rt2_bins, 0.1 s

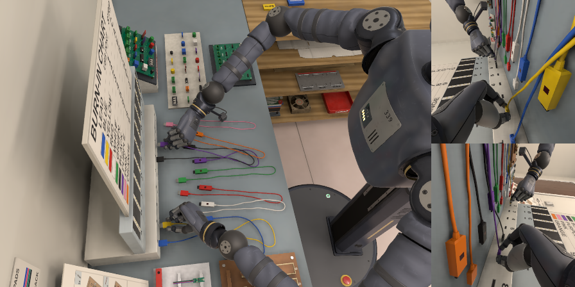R 637 -145 42, 84 10 -54, -4 99 11, 3, tips 14 35 125, 16 60 127, 7 45 62, -10 43 56, -22 42 51. L 616 125 40, 83 5 -55, -13 98 -11, 4, tips 14 -33 126, 16 -58 127, 7 -45 62, -10 -43 56, -22 -42 51. Base. Camera 512 449 992, -3 -53 -85, -100 2 2

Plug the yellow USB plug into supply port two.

0 130 128 128 131 126 133 255 128 128 128 128 128 128 128 128 128 128 128 128 128 128 128 129 127 129 126 128 124 255 128 128 128 128 128 128 128 128 128 128 128 128 128 128 128 128 128 128
